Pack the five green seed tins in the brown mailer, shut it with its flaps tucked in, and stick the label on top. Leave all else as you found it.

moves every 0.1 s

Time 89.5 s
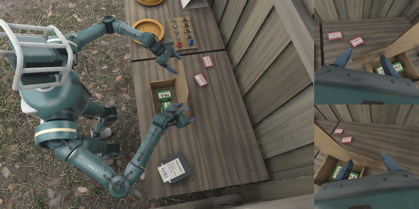C567 R539750346561565545559500419084e467727258 L529750410573564477470500405084e434735470

R487500504500511499500 L488501493501487500500
R487501502500516500500 L488501493501484500500
R487502505500517500500 L490501490500483500500
R487502509500517500500 L491501487499484500500
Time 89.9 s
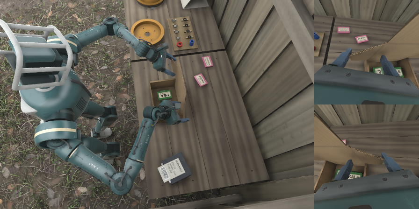C567 R534750347571564528538499407085e469727261 L524750408577564497495501400085e437736467

R487502512500516502500 L492501484499485502500
R488503513500515505500 L494502484499486505500
R490503511499514508500 L494503486499487508500
R490502509498512511500 L493502488498488511500
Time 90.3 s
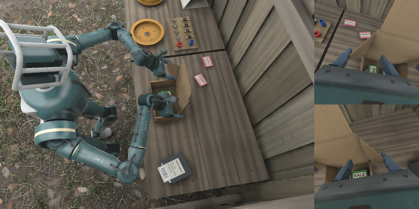C567 R529751351570570511516500401084e474726271 L521750402570570512517500401084e445735459

R492500506499508509500 L495501492499492508500
hold
L499500499500500501500
hold
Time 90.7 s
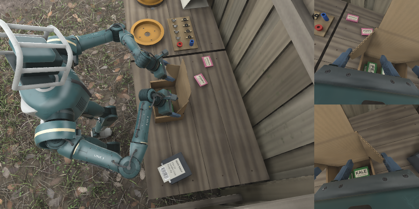C567 R528751352567574508511500401084e476725276 L520751401565574515522500402084e448734454

R500500500500500500460 L500499500499500500460
R500500500500500500460 L500499500500500500460
R500500501499500500460 L500500499500500500460
R500501501499499500460 L501501499500500500460
